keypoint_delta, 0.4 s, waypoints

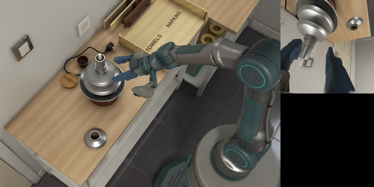R -32 1049 606, -76 64 -2, 3 1 -100, 70. Base. Camera 1329, 5 89 46, 100 -6 0

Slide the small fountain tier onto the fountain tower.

R504551440486500454528499460 B500500500
